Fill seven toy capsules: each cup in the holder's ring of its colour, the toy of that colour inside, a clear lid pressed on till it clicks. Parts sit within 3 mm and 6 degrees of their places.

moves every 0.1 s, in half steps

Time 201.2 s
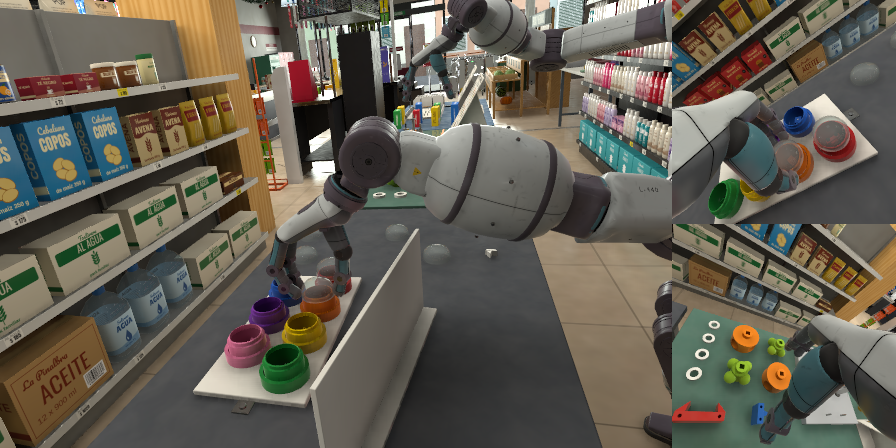C521 R568534590500600500420500560119t521486652i530630654m506630655e680517638 L482588408500600501596500472051t521478653i530406655m506409654e614564386

L501476502t500505500i500495500m500493500
L506464510t500509500i500491500m500490500
L513456523t500510500i500490500m500489500
L527456547t500510500i500490500m500489500
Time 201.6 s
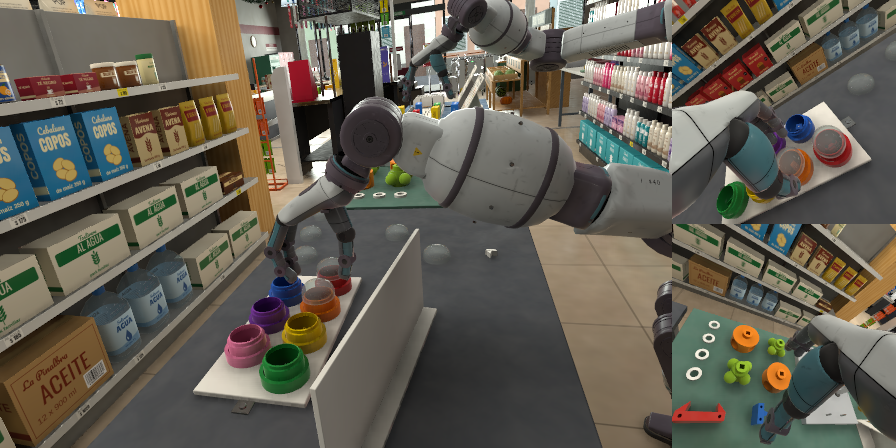C521 R568534590500600500420500560119t521486652i530630654m506630655e680516638 L484581411500600500596500472070t521487653i530396655m506398654e614562385

L539462572t500508500m500492500
L550472591m500495500
L554482598499502498500
L556492601
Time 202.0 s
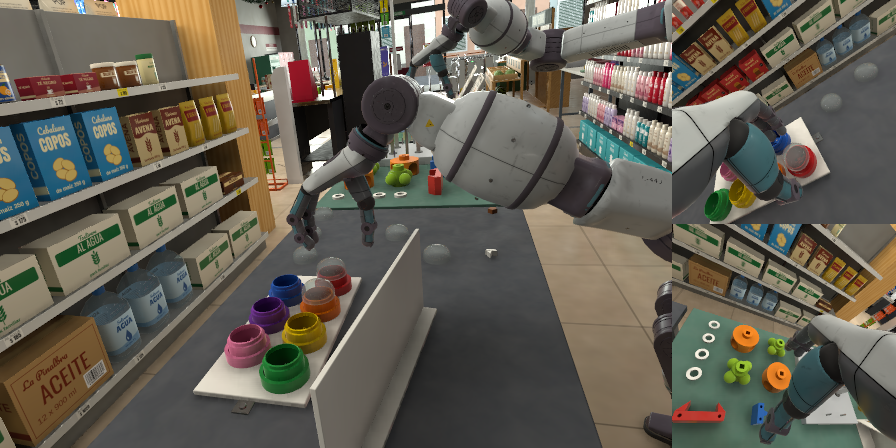C521 R568534590500600500420500560119t521486652i530630654m506630655e680517638 L494575430500600500596500472082t521493653i530391655m506391654e616565385

L555496602
L556500604
L557504603
L557506603e503530529
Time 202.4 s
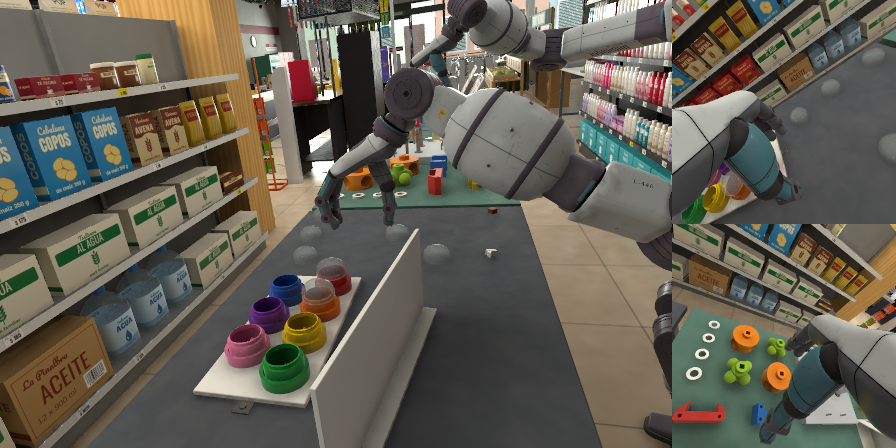C521 R568534590500600500420500560119t521486652i530630654m506630655e680516638 L506575450500600499596500472082t521494653i530391655m506391654e618570389

L556508601e500530532
L555512602e499530535
L554516601
L553524596
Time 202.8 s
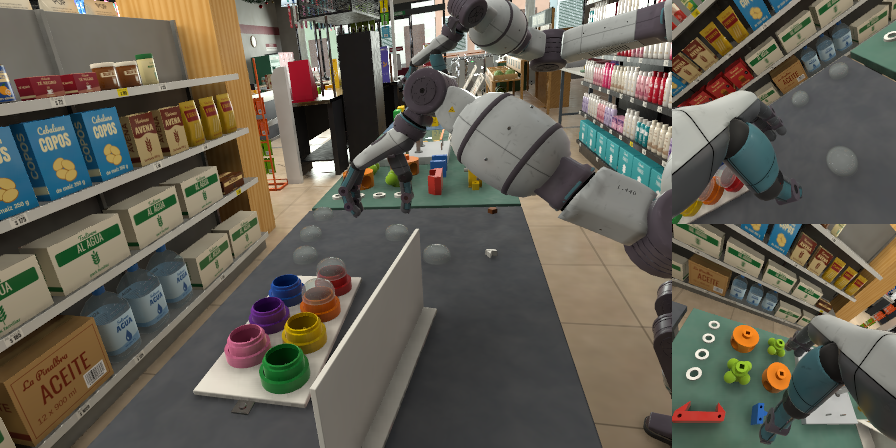C521 R568534590500600500420500560119t521486652i530630654m506630655e680516638 L517578471500600500596500472082t521494653i530391655m506391654e618576395

L548528588
L538536570
L526540549
L516536528
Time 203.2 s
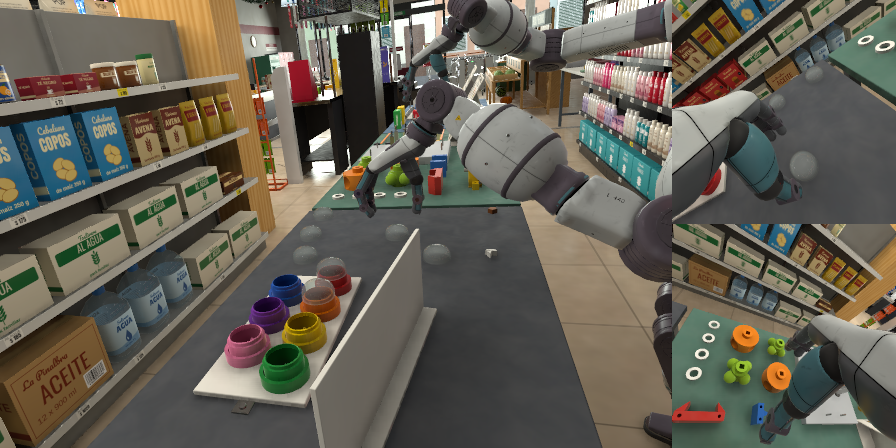C521 R568534590500600500420500560119t521486652i530630654m506630655e680517638 L525585484500600500596500472082t521494653i530391655m506391654e619582401

L507528512
L504516502
L500506500
hold
hold
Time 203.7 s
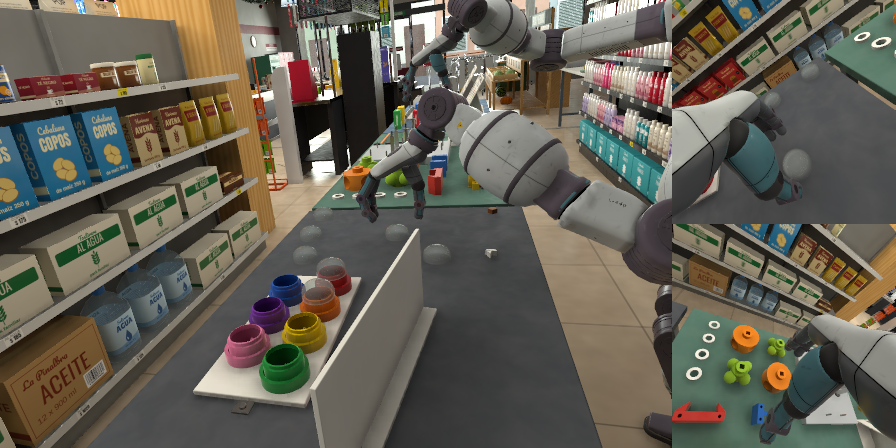C521 R568534590500600500420500560119t521486652i530630654m506630655e680517638 L525588485500600500596500472082t521494653i530391655m506391654e621583402

L500500500
L500516500t500495500i500502499m500504500
L500544500t500492500i500505499m500507500
L498558501t500489500i500508500m500510500
L497548499t500489500i500510500m500511500
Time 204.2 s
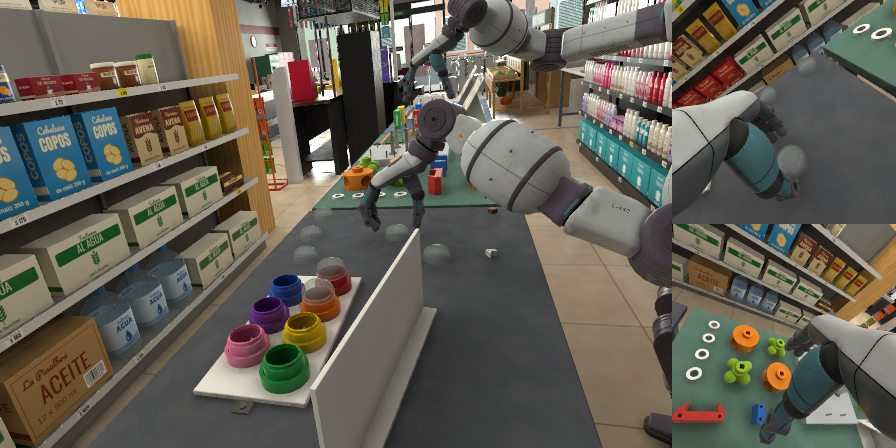C521 R568534590500600500420500560119t521486652i530630654m506630655e680517638 L525595485501600500596499471069t521487653i530396654m506398654e624585402

L499528498t500490500i500511500m500506500
L500512500t500497500i500505500m500505500
Lt500498500i500504500m500504500
Lt500502500i500501500m500501500
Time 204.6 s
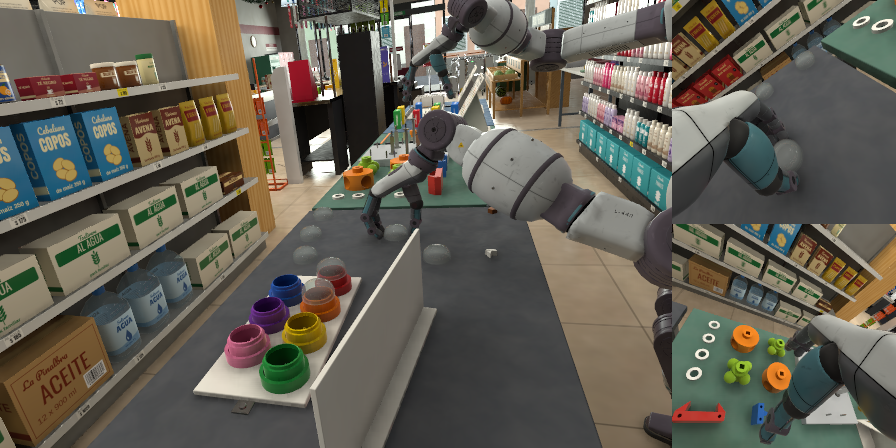C521 R568534590500600500420500560119t521486652i530630654m506630655e680517638 L525598485500600500596500472053t521479653i530405654m506406654e625586402

Lt501490499i500507499m500503499
Lt502480497i500513498m500506499
L500498500t502478496i500515498m500507499
L500490500t501483497
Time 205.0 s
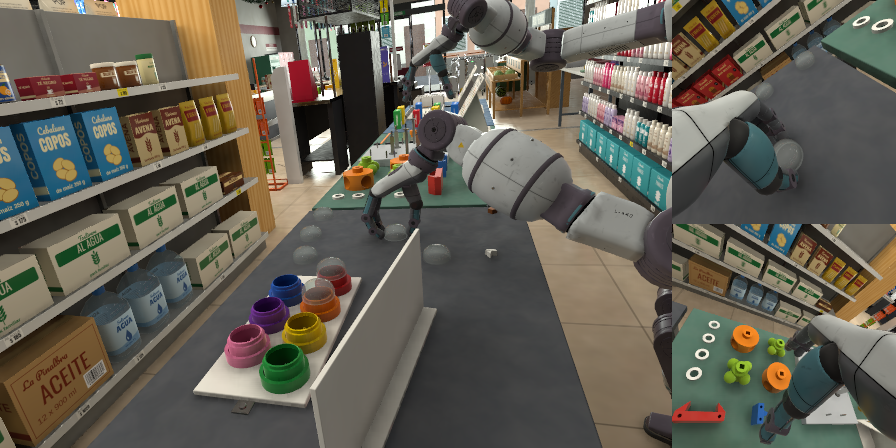C521 R568534590500600500420500560119t521486652i530630654m506630655e680517638 L525598485500600500596500472047t522475653i530408654m506409654e625586402

L499478494t500488498i500510499m500504499
L494464485t500493499i500507499m500502499
L484454468t500495500i500504500m500501500
L471450445t501497500i500503500m500499500
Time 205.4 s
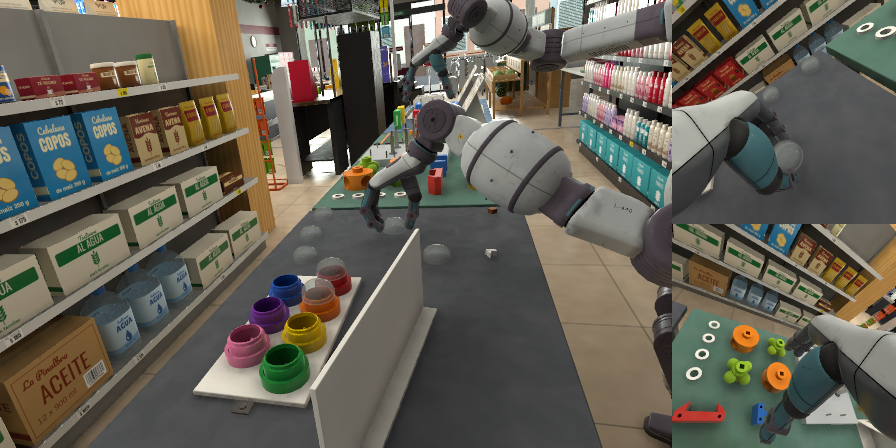C521 R568534590500600500420500560119t521486652i530630654m506630655e680517638 L524592482500600500596500472046t521475653i530409655m506409654e623584400

L459452422t501498500i500502500
L454458409t501499499
L453464403i499502499
L451470399t500499500i499501499
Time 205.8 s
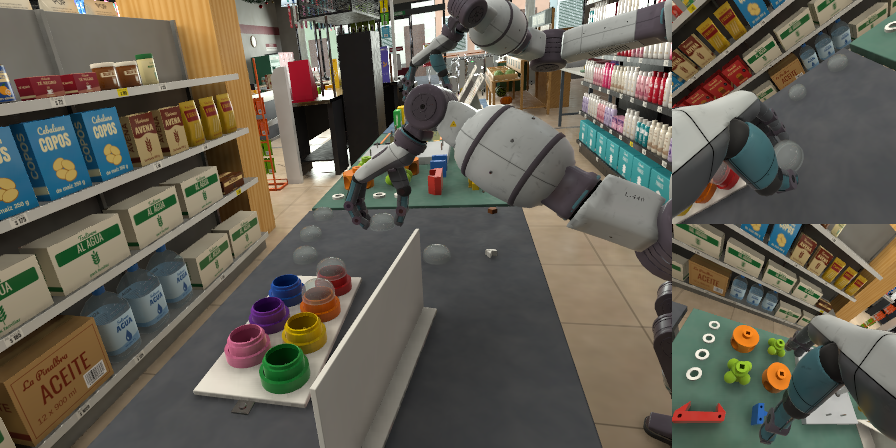C521 R568534590500600500420500560119t521486652i530630654m506630655e680517638 L515583464500600500596500471049t521477653i530408655m506408654e621577393

L451476399498500501500t500499500
L449476400i500501500
L449480400t500497500i500502500
L448480398t500496500i500503500
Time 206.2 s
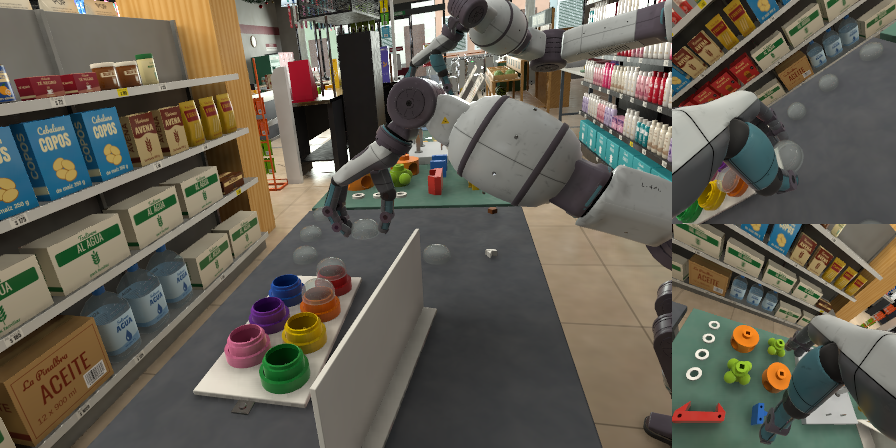C521 R568534590500600500420500560119t521486652i530630654m506630655e680517638 L504578444500600500596500471050t521478653i530407654m506408654e620570386

L450484397
L450484397e489472485
L448486398t500498500
L449488400i500502500
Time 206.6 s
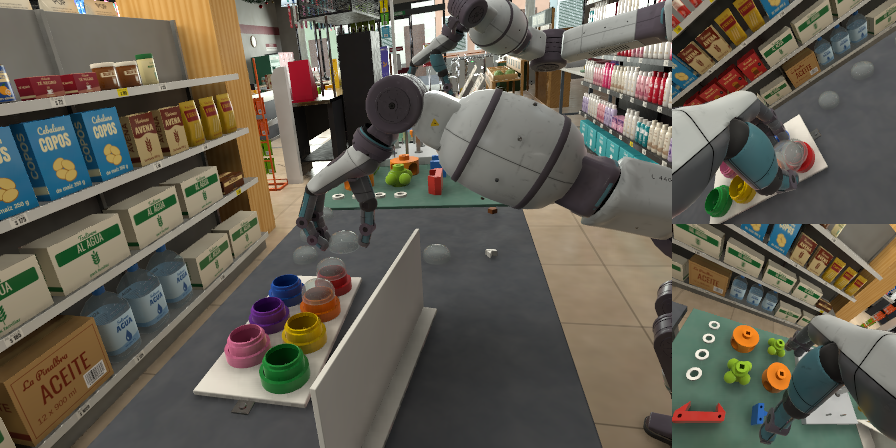C521 R568534590500600500420500560119t521486652i530630654m506630655e680516638 L494575423501600500596499471049t521478653i529408655m506408654e617564383

L448494398
L448498398t500499500i500501500
L452506401
L453514407
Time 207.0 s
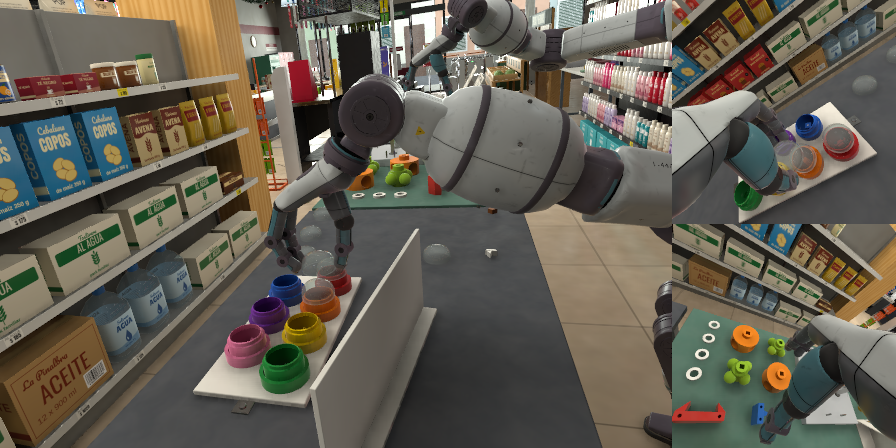C521 R568534590500600500420500560119t521486652i530630654m506630655e680516638 L483575403501600500596499471050t521478653i530407655m506408654e613556381

L461526421
L469534442
L482540464m500499501
L490534483
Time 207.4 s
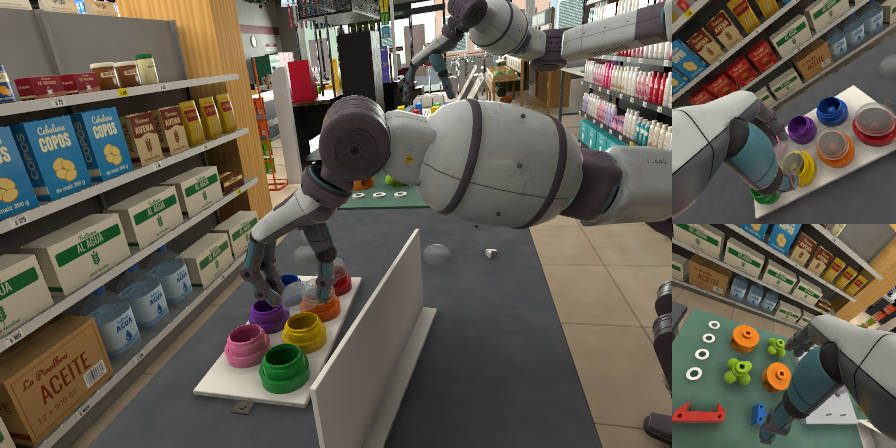C521 R568534590500600500420500560119t521486652i530630654m506630655e680516638 L477581390501600500596499471050t521478654i530407655m506408654e610553381

L497522495
L500510500
hold
hold
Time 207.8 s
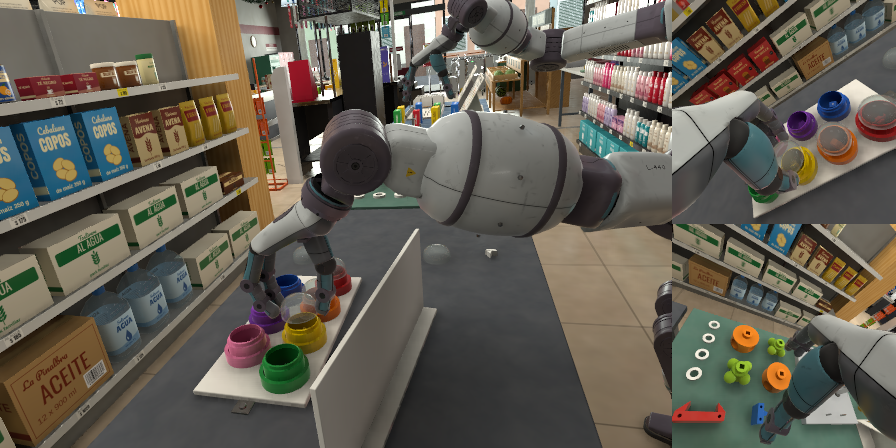C521 R568534590500600500420500560119t521486652i530630654m506630655e680516638 L476584389500600499596500471051t521479654i530407655m506407655e610554382

L500512500
L502522499
L502526499
L500518500
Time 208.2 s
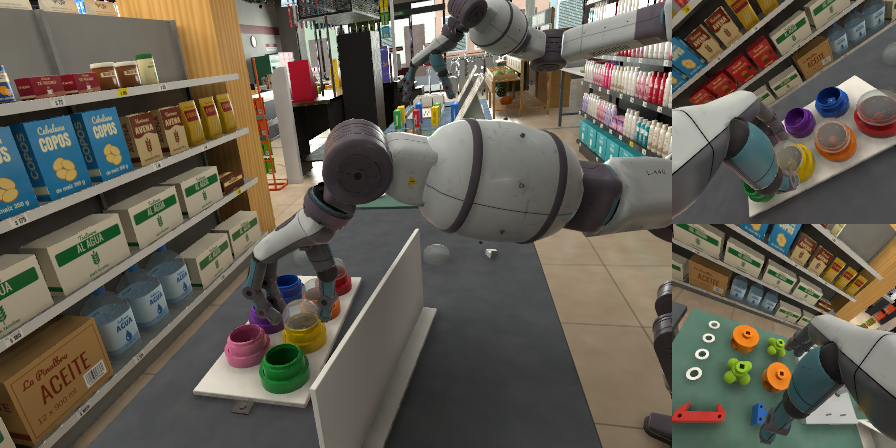C521 R568534590500600500420500560119t521486652i530630654m506630655e680516638 L477587389500600499596500472051t521479654i530407655m506407655e611555382

hold
hold
L500500500
L500500500502500499500
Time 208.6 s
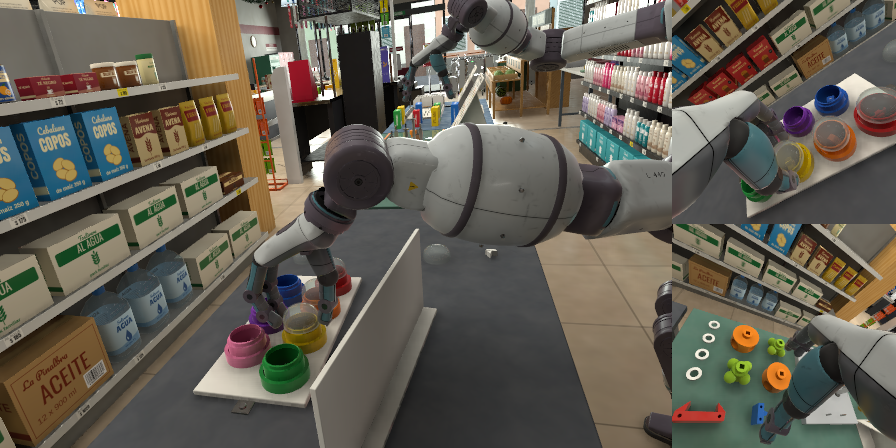C521 R568534590500600500420500560119t521486652i530630654m506630655e680516638 L476588389500600499596500472051t521479654i530407655m506407655e611555382

hold
hold
L500504500t501492499i500505499m500503499
L503510501t501482497i500512498m500506498
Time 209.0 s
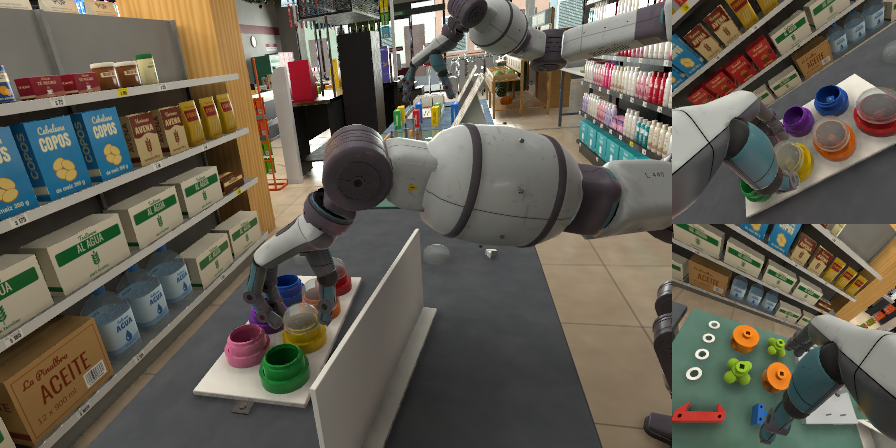C521 R568534590500600500420500560119t521486652i530630654m506630655e680516638 L476589389500600500596500472051t521478653i530407655m506408655e611555382

L503516501t502472494i500518496m500509497
L500520500t503470493i500520496m500509498
Lt503470493i500521496m500510498
L500516500
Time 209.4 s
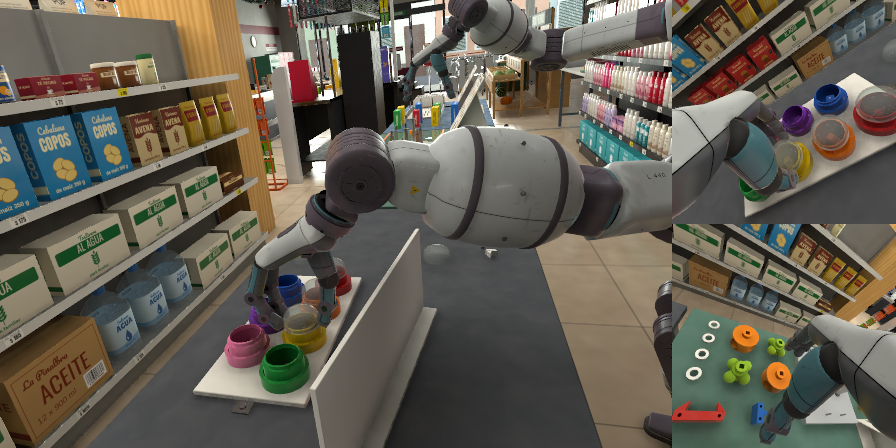C521 R569534590500600500420500560119t521486652i530630654m506630655e680516638 L477589389500600500596500472047t521476653i530408654m505409654e611556383

L500502500
L500488500i499521495
L500486500
hold
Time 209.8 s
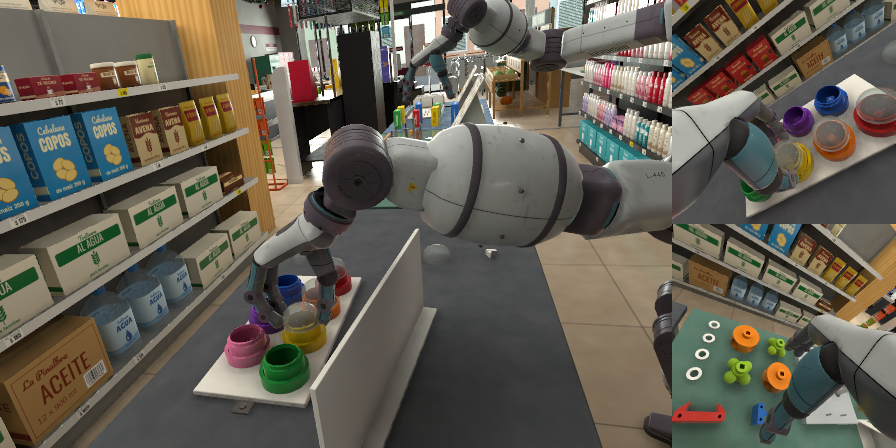C521 R568534590500600500420500560119t521486652i530630654m506630655e680516638 L477588389500600500596500472047t521476653i530408655m505410654e611555382

hold
hold
hold
hold
L500506500t502485497i500510498m501504499
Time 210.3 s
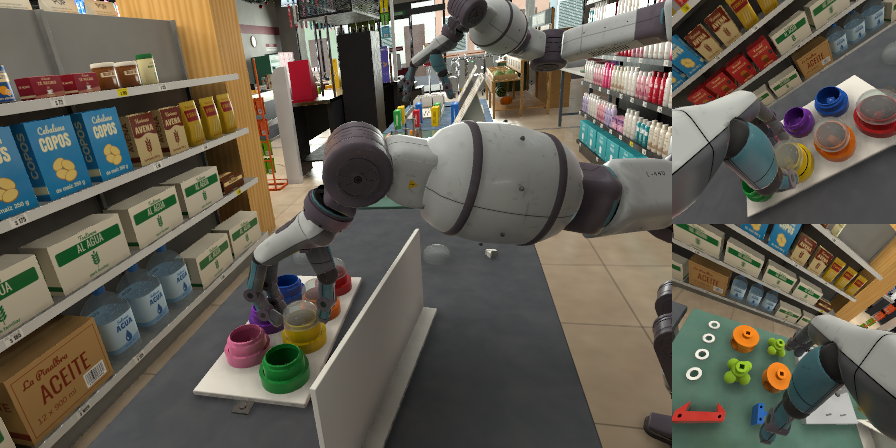C521 R568534590500600500420500560119t521486652i530630654m506630655e680516638 L477588389500600500596500472047t521476653i530408655m505410654e611555382

L500508500t501500500i500501500m500501500
L501508502t500501500i500499500m500499500
hold
L500500500t499500500i500499500m500499500
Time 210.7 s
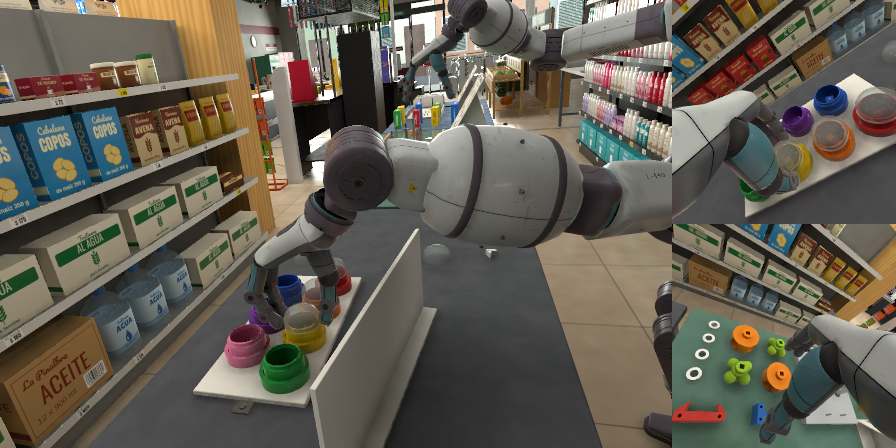C521 R568534590500600500420500560119t521486652i530630654m506630655e680516638 L477589389500600500596500472051t521479653i530407655m505408655e611556382

L500494500i500499500m500499500
L500486500t500504500i500495500m500494500
L501476502t500507500i500491500m500491500
L505464509t501510500i500490500m500489500
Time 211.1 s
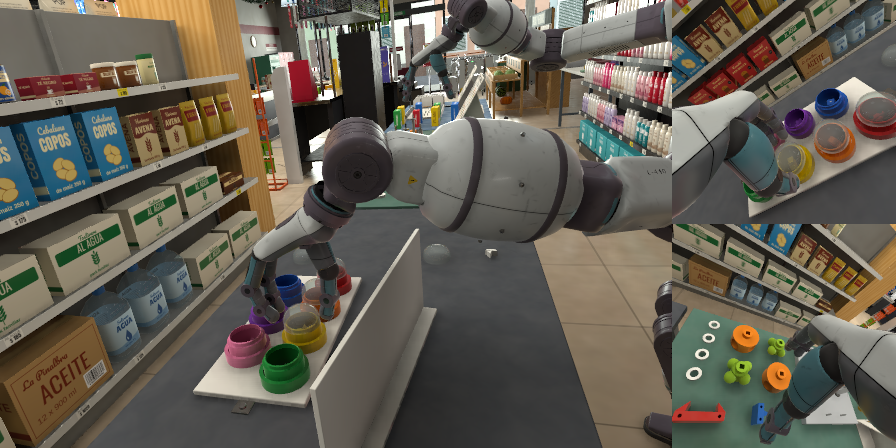C521 R568534590500600500420500560119t521486652i530630654m506630655e680516638 L477585390500600500596500472063t521484653i530400655m505401655e611555382

L511456524t501510500i500490500m500489500
L524456553t501508500i500492500m501491500
L537462580499500498500t500505500i500495500
L552474597
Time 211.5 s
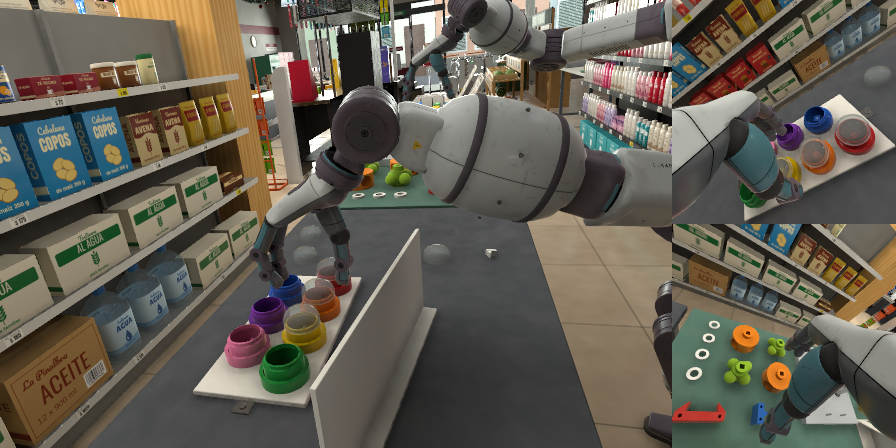C521 R568534590500600500420500560119t521486652i530630654m506630655e680516638 L482577401500600499596500472081t521493653i530391655m506391655e613556381

L558482600
L567492600e531544505
L572496597e532546507
L578502591e535544508
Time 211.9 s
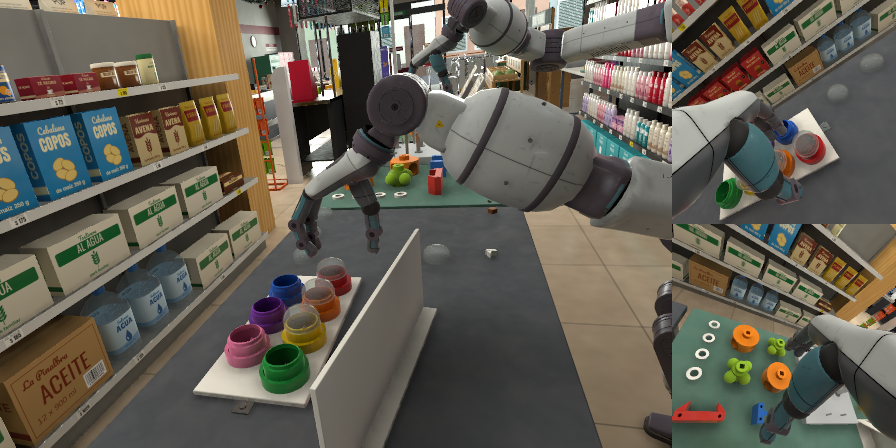C521 R568534590500600500420500560119t521486652i530630654m506630655e680517638 L496575421500600499596500472082t521493653i530391655m506391655e619564381

L583502588
L589506582
L595510577
L597512568
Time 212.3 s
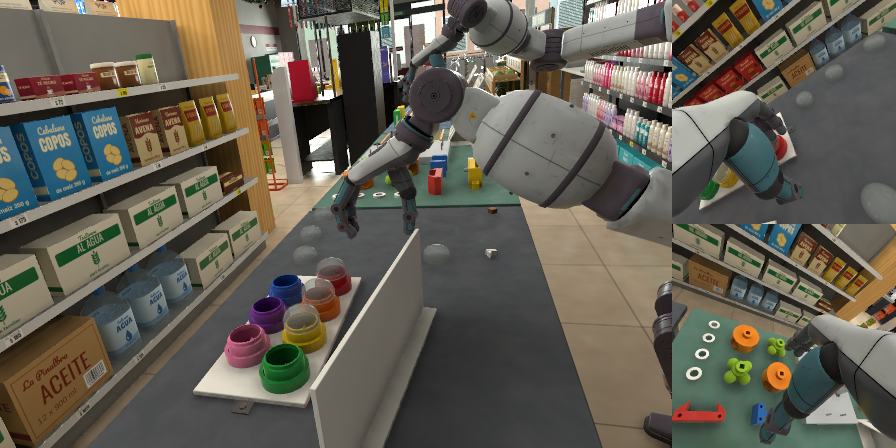C521 R568534590500600500420500560119t521486652i530630654m506630655e680517638 L515576437500600499596500472082t521493653i530391655m506391655e628572382

L600518565
L599524556
L594532547501500497500
L578538536
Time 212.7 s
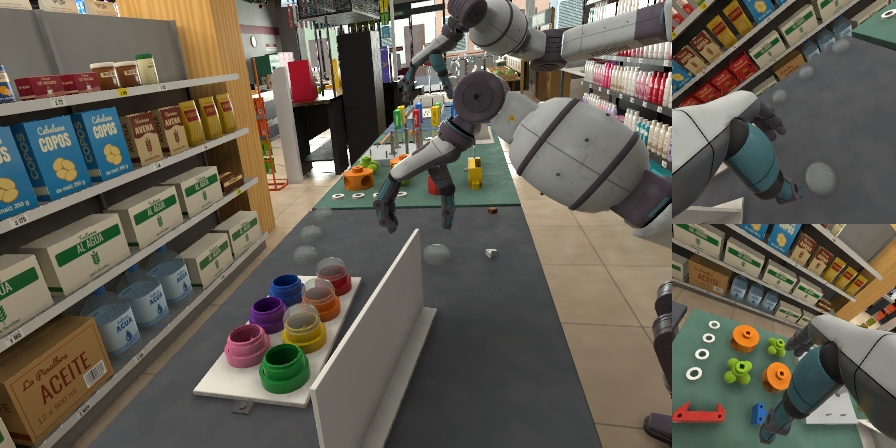C521 R568534590500600500420500560119t521486652i530630654m506630655e680517638 L534581448500600499596500472082t521493653i530391655m506391655e639580382

L558542524
L533538513
L515530505
L504516502
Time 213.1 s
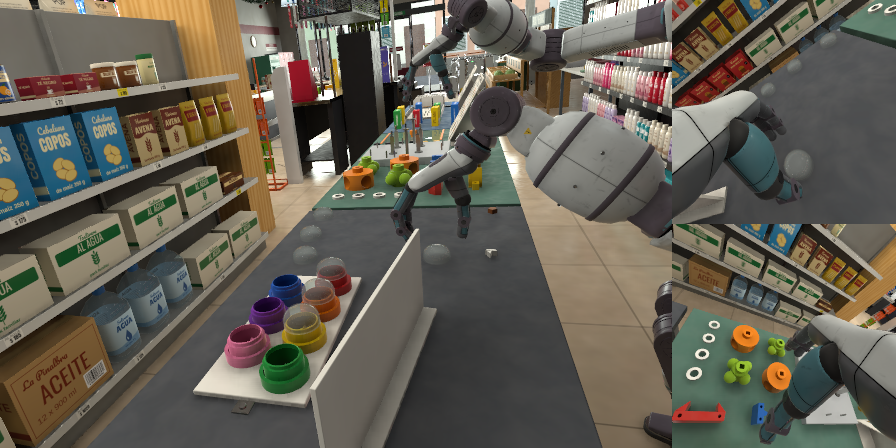C521 R568534590500600500420500560119t521486652i530630654m506630655e680517638 L541588450501600500596499472082t521493653i530391655m506391655e647584382

hold
hold
hold
L500530500t500496500i500502500m500503500
L500556500t500493500i500506500m500507500
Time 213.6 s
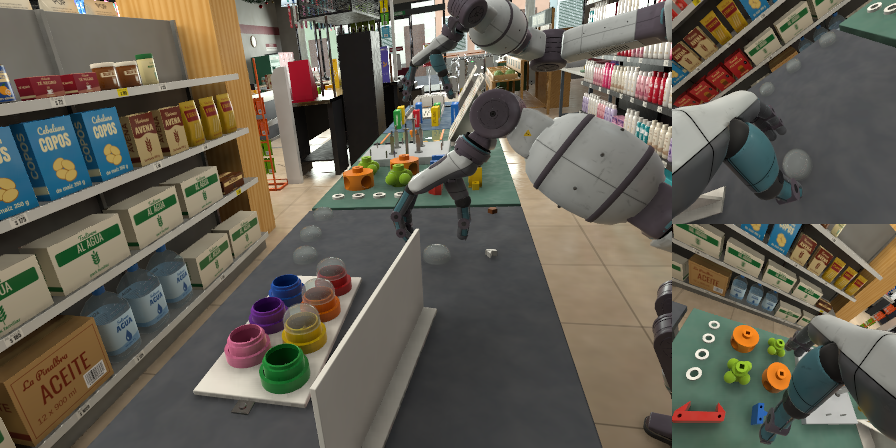C521 R568534590500600500420500560119t521486652i530630654m506630655e680516638 L540589450501600500596499472082t521493653i530391655m506391655e648585383

L501560502t500490500i500509500m500510500
L500538500499500503500t500489500i500511500m500511500
L500520500t500490500i500511500m500506500
Lt500498500i500505500m500505500
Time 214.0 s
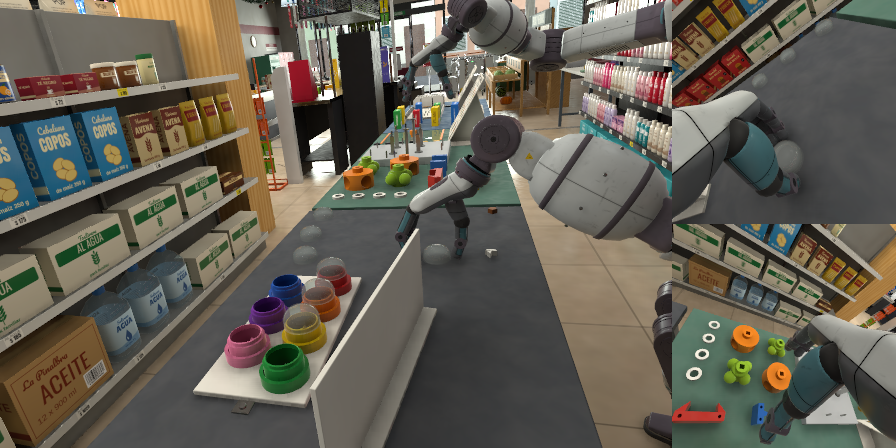C521 R568534590500600500420500560119t521486652i530630654m506630655e680516638 L541598450500600499596500472058t521481653i530402655m506403655e652588384

L500502500t500498500i500505500m500504500
Lt500498500
Lt500497499i500504499
Lt501486498i500511498m500505499
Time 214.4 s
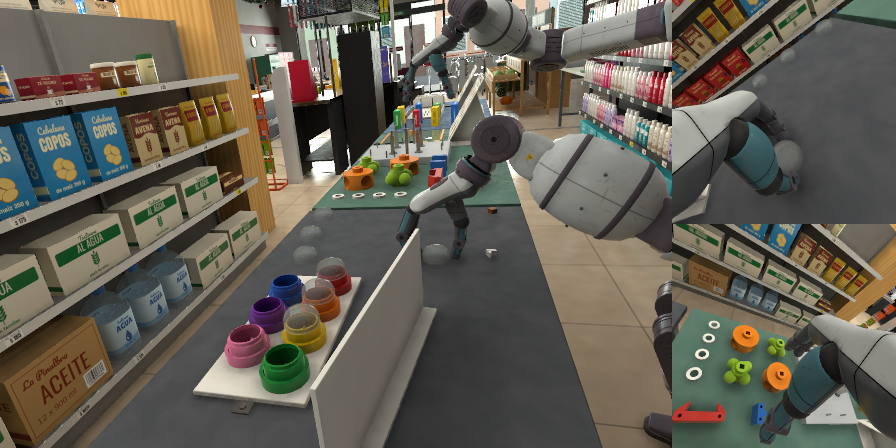C521 R568534590500600500420500560119t521486652i530630654m506630655e680516638 L541598450500600499596500472052t521479653i530406655m506407655e652588384

L500494500
L499486498t501489499i500508499
L493468495t501491499
L483454491t501494500i500505500m500502500
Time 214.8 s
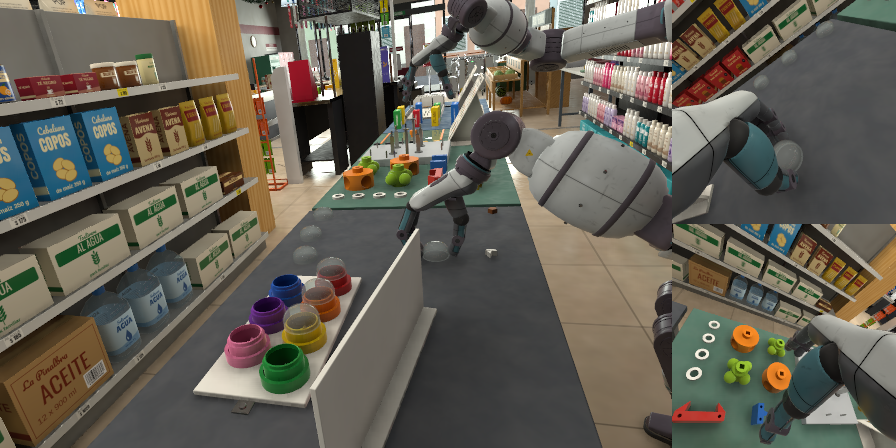C521 R568534590500600500420500560119t521486652i530630654m506630655e680517638 L540596450500600499596500472047t521477653i530409654m506409654e651587383

L460442479t501496500i500503500m500501500
L438442464t500498500i500502500
L420446449t500498500m499500500
L412456440t500499500i500501500m500499500e440462496
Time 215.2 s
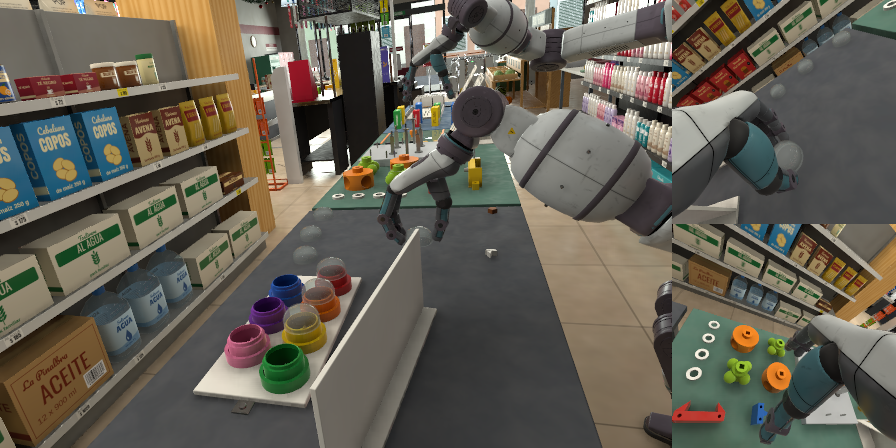C521 R568534590500600500420500560119t521486652i530630654m506630655e680516638 L529584444500600499596499472048t521478653i530409655m506409655e640580381

L410464432
L411470429t500499500
L413476426
L415480422
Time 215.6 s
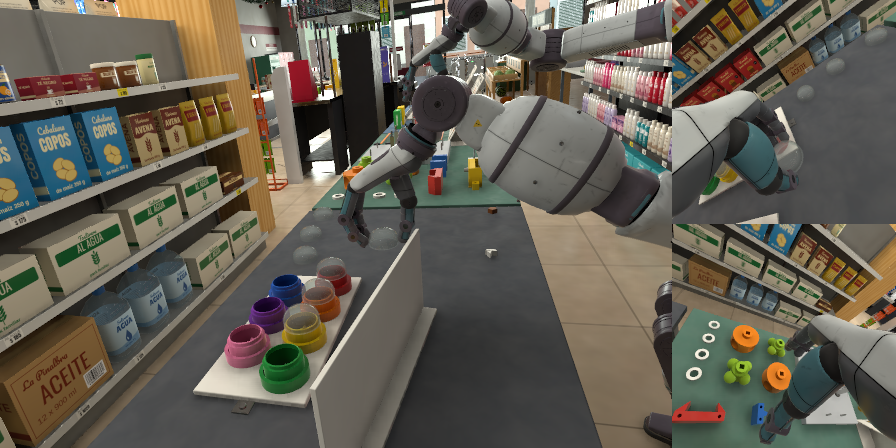C521 R568534590500600500420500560119t521486652i530630654m506630655e680516638 L511578430501600500596499471050t521478654i530408655m506408655e629571380

L418482418t501499500i500501500
L420484414
L426488411
L428490408
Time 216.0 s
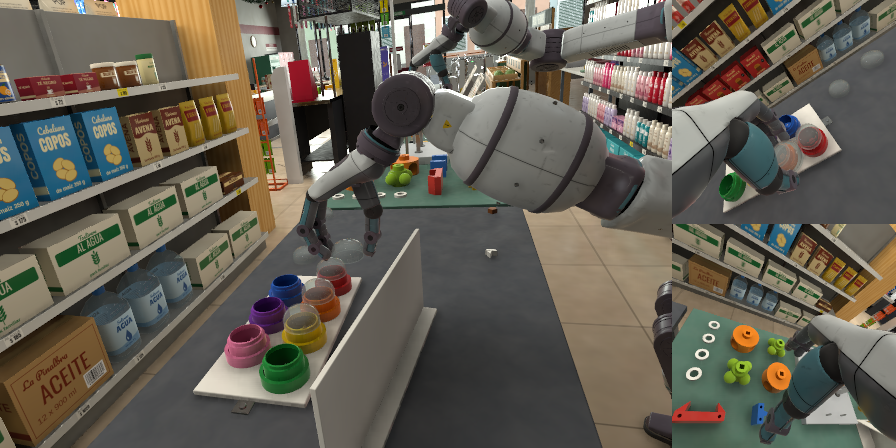C521 R568534590500600500420500560119t521486652i530630654m506630655e680516638 L494575413501600500596499471050t522479654i530408655m506408655e620562379

L433492405
L436494401t500499500
L440500401
L444506399
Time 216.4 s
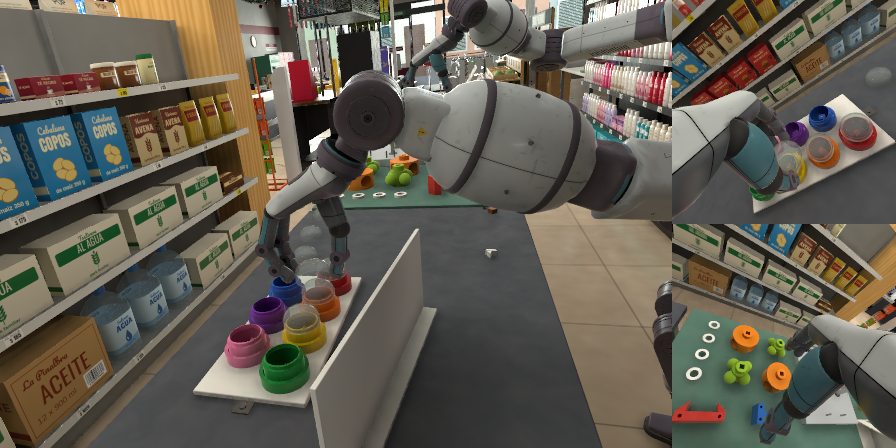C521 R568534590500600500420500560119t521486652i530630654m506630655e680517638 L481573393501600500596499472051t522479654i530408655m506408655e612552378

L452516401
L458524407
L469536426
L477542449498500501500
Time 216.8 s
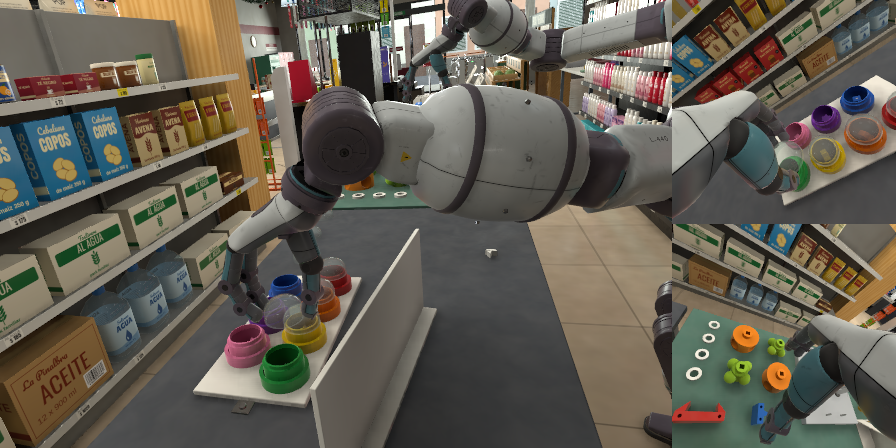C521 R568534590500600500420500560119t521486652i530630654m506630655e680516638 L472577374501600500596499472051t522479654i530408655m506408655e605543380

L488540472
L495530487
L499520498
L500508500
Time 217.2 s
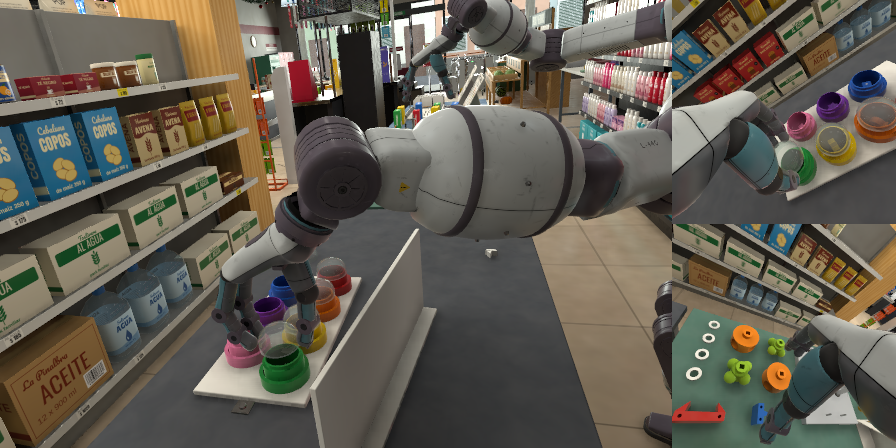C521 R568534590500600500420500560119t521486652i530630654m506630655e680517638 L471584370501600500596499472051t522479654i530408655m506408655e604543382

hold
hold
L499510498
L501520497
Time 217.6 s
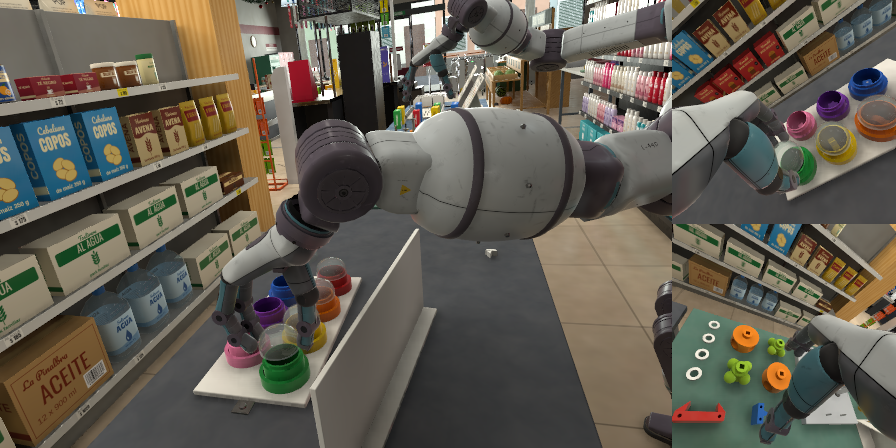C521 R568534590500600500420500560119t521486652i530630654m506630655e680516638 L471585370500600499596499472051t522479654i530408655m506408655e604544382

L501524497
L500520500
L500512500
hold
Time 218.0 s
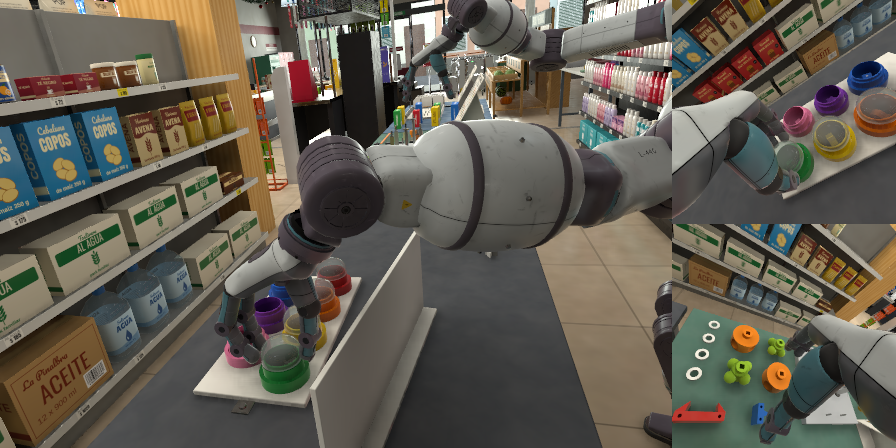C521 R568534590500600500420500560119t521486652i530630654m506630655e680517638 L471588370501600499596499472051t522479654i530408655m506408655e604545382

hold
hold
hold
L500504500t500492499i499505499m500502499
L501510502501498502500t501482497i499511498m500505499
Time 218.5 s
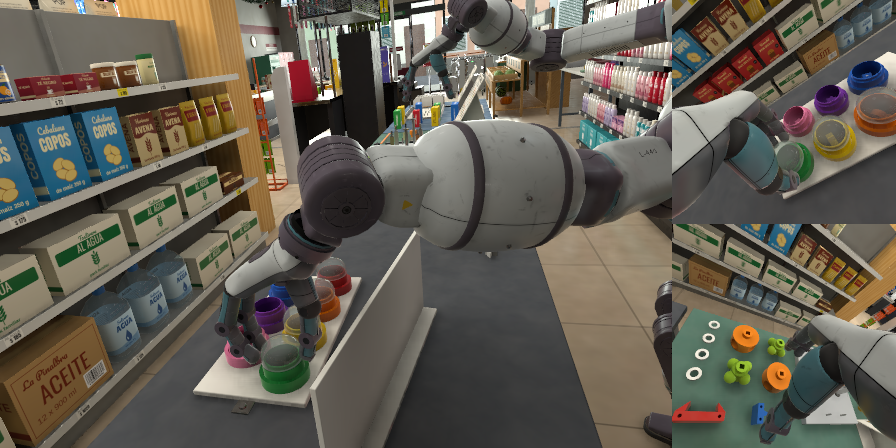C521 R568534590500600500420500560119t521486652i530630654m506630655e680516638 L471589370500600499596499472050t522479654i530408655m506408654e604545382

L501516502t502472494i499518496m500509498
L500518500t502470493i500519496m500509498
L499518498t503470492i500521495m500511497
L499516498t503470493
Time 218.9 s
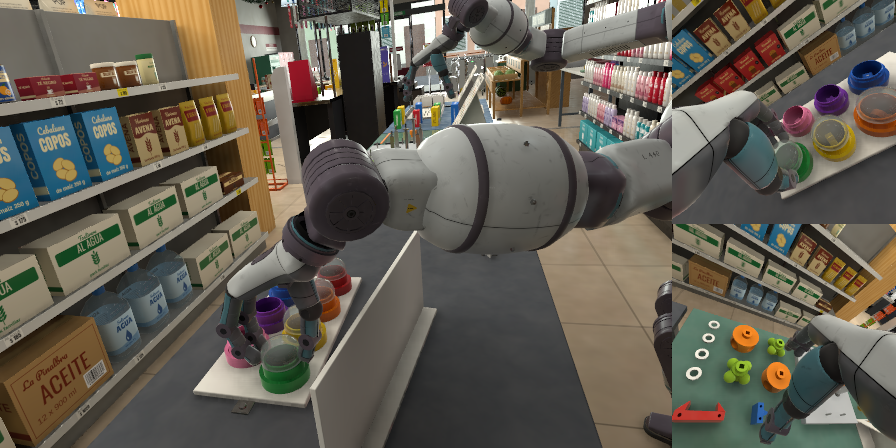C521 R569534590500600500420500560119t521486652i530630654m506630655e680516638 L471589370499600500596501472047t521476653i530409655m506409654e605546382

L500502500
L500490500
L499488498
hold
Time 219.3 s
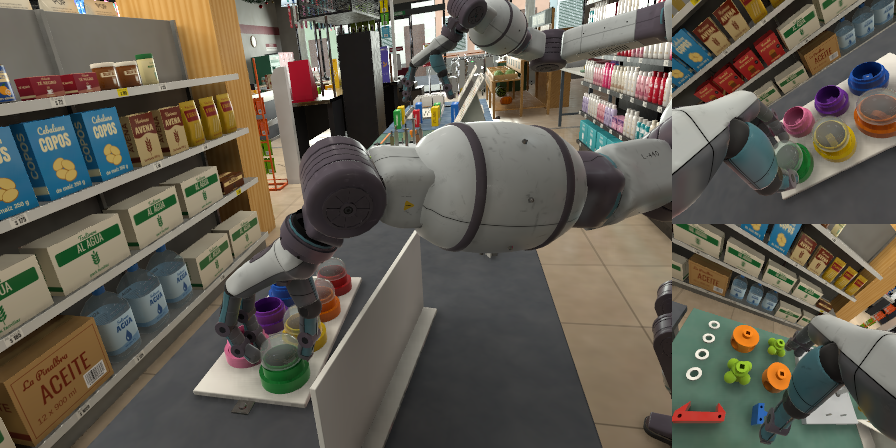C521 R568534590500600500420500560119t521486652i530630654m506630655e680517638 L471588370500600500596500472047t521477653i530410654m506410654e605546382

hold
hold
hold
L498510501t501484497i499510498m500505499
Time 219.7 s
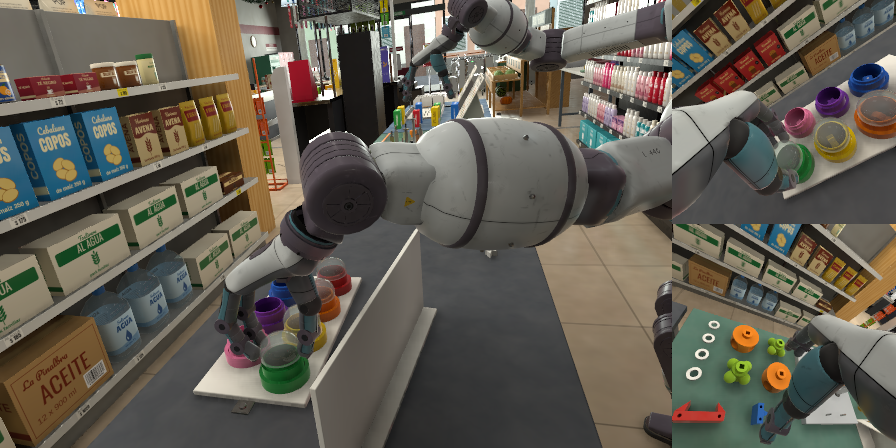C521 R568534590500600500420500560119t521486652i530630654m506630655e680516638 L471587370500600500596500472047t521477653i530410654m506410654e604545382

L500516500501500497500t500501500i500501500m500501500
L500514500i500499500m500499500
L500504500
L500502500t500499500i500499500m500499500
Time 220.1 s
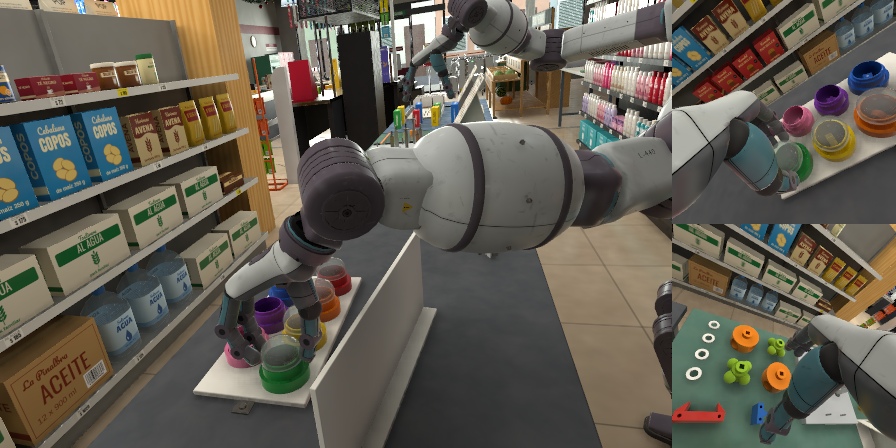C521 R569534590500600500420500560119t521486652i530630654m506630655e680516638 L471589370501600500596499472051t521479653i530408655m505408654e604545383

L500498500t500501500i500499500m500499500
L500488500t500504500i500495500m500495500
L501478502t500508500i500491500m500490500
L500462512t500510500i500489500m500488500
